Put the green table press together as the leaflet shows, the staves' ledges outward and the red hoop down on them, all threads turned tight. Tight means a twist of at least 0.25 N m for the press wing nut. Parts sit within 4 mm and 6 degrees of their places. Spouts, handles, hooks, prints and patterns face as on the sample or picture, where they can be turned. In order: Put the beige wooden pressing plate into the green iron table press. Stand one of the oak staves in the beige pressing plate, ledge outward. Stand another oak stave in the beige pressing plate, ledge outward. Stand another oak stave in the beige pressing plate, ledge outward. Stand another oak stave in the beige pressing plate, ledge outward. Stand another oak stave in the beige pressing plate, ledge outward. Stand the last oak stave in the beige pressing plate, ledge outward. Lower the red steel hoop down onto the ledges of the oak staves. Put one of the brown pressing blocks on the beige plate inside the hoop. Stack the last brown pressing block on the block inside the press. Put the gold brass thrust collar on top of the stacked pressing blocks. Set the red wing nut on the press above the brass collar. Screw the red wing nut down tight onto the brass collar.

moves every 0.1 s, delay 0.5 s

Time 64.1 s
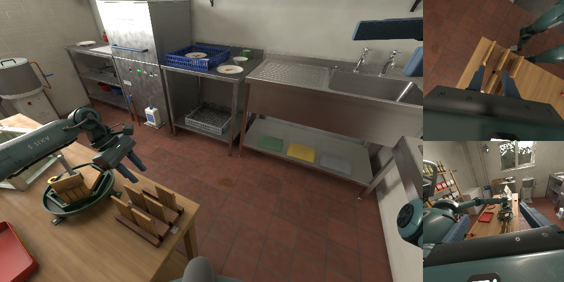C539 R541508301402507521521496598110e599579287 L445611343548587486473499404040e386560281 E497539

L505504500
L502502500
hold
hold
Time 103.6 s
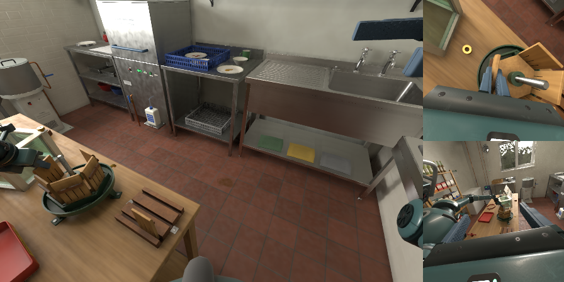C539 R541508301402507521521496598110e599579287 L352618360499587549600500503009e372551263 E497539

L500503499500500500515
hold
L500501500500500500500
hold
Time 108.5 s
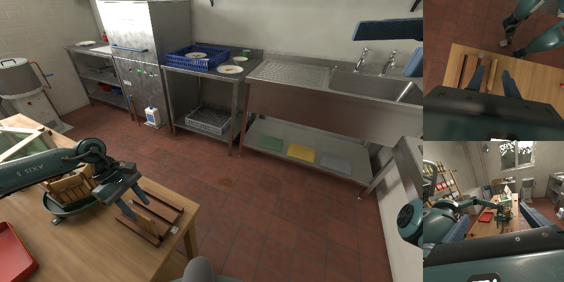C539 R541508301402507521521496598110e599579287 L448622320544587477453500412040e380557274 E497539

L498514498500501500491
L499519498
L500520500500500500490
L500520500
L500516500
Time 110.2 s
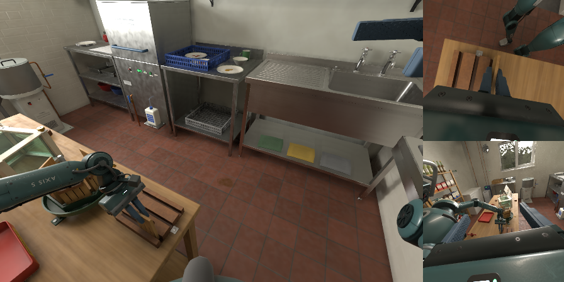C539 R541508301402507521521496598110e599579287 L447633319544587476452500412009e382562275 E497539

L500483500
L500470501
L499461500
L500455500
L500457499
L500466500
L500478500
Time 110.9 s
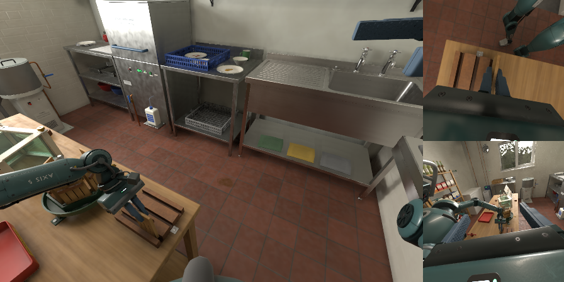C539 R541508301402507521521496598110e599579287 L448630319544587476452500412009e381560275 E497539

L500489500
hold
hold
hold
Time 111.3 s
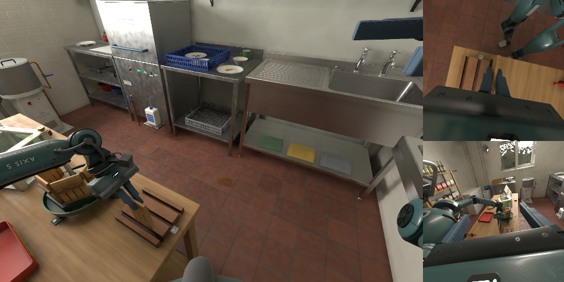C539 R541508301402507521521496598110e599579287 L447613319543587476452500412009e378554274 E497539

B497501500
B489505501
B478510503
B466515505
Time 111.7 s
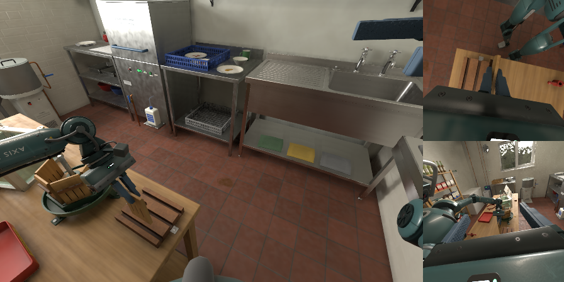C539 R541508301402507521521496598110e599579287 L447606319544587476452500412009e378552273 E497539

B456520506
B449523507
B444526508
B440527508
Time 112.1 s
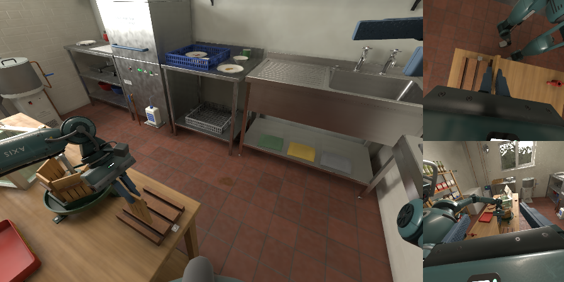C539 R541508301402507521521496598110e599579288 L447607319543587475452499412009e378551274 E497539

B439527508
B440526508
B445525508
B452522507
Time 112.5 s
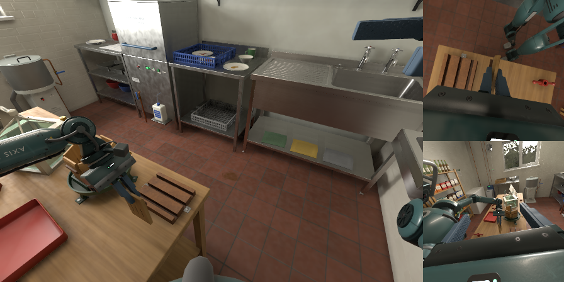C539 R541508301402507521521496598110e600579290 L447607319544587476452500412009e379552277 E497539

B461518505
B470513504
B482508502
B493504501
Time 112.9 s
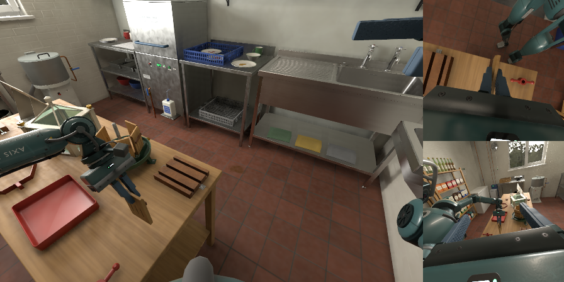C539 R541508301402507521521496598110e601579290 L447607319544587476452500412009e379552277 E497539

B498503500
B498507499
B494513498
B491519498
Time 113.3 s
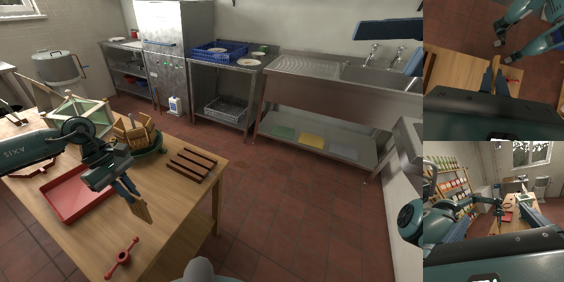C539 R541508301403507521521496598110e600579289 L447607319544587476452500412009e379552275 E497539

B489524498
B488528497
B486531496
B484534496
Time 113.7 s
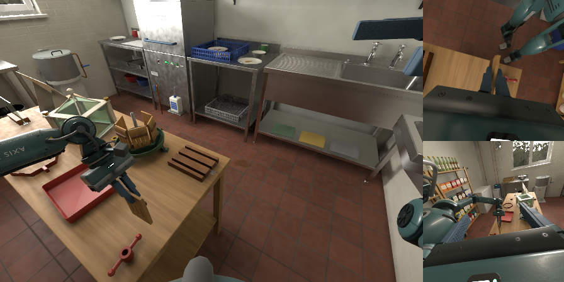C539 R541508301402507521521496598110e599579287 L447607319543587476452500412009e378552273 E497539

B484536496
B483537496
B483538496
B483538496
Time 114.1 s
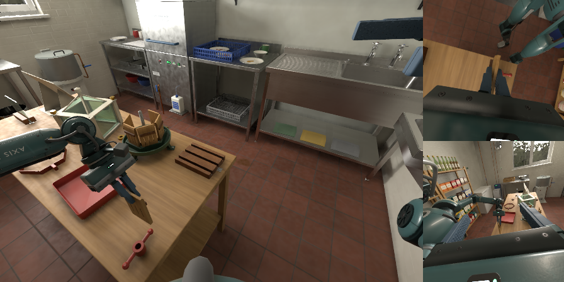C539 R541508301402507521521496598110e601579288 L447607319544587476452500412009e379552274 E497539

B484537496
B485535496
B485533496
B487529497
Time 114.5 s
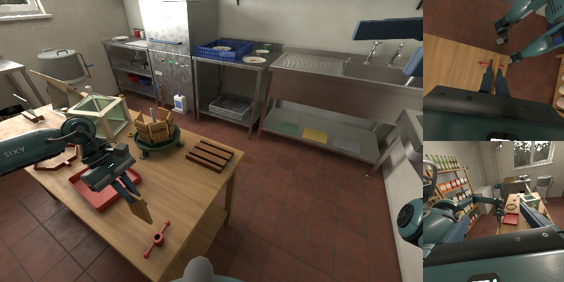C539 R541508301402507521521496598110e601579288 L447607319544587476452500412009e380552274 E497539

B488525497
B491521498
B493517498
B495512499
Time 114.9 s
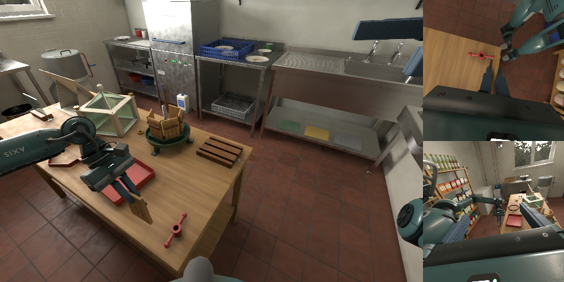C539 R541508301402507521521496598110e601579288 L447607319544587476452500412009e380552274 E497539

B497506499
L501500500
B500502498
B501504497
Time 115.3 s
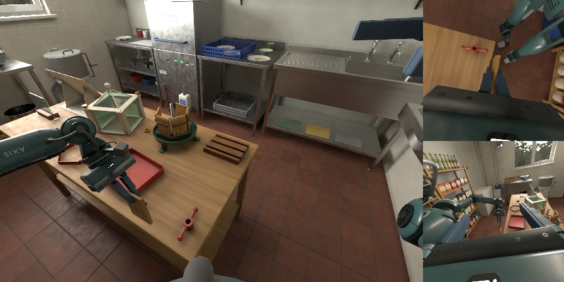C539 R541508301402507521521496598110e600579288 L447607319544587476452500412009e379552274 E497539

B501507495
B501509494
B501512492
B502514490
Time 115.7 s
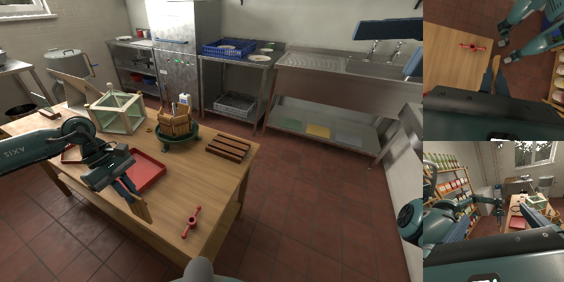C539 R541508301402507521521496598110e599579287 L447607319544587476452500412009e378552273 E497539

B502516488
B503517487
B503519486
B503521484
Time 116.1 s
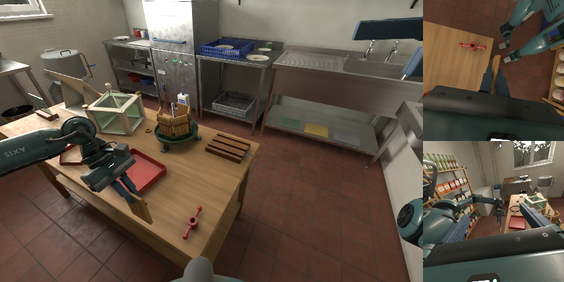C539 R541508301402507521521496598110e600579287 L447607319544587476452500412009e378552273 E497539

B503524482
B504526481
B504527480
B505529479
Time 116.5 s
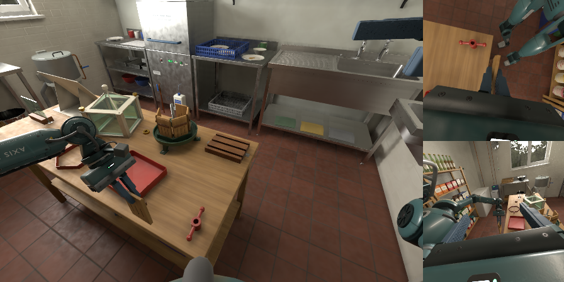C539 R541508301402507521521496598110e600579288 L447607319544587476452500412009e379552273 E497539

B505530477
B505532476
B505533475
B505535475
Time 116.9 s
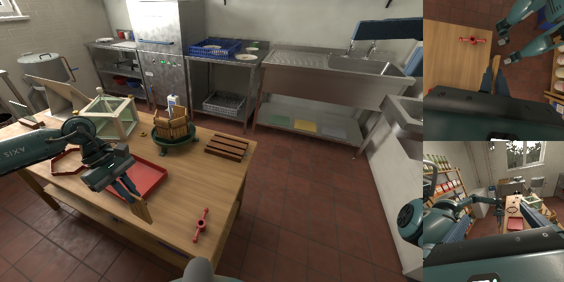C539 R541508301402507521521496598110e600579288 L447607319544587476452500412009e379552273 E497539

B506536474
B506537473
B506538471
B506539471
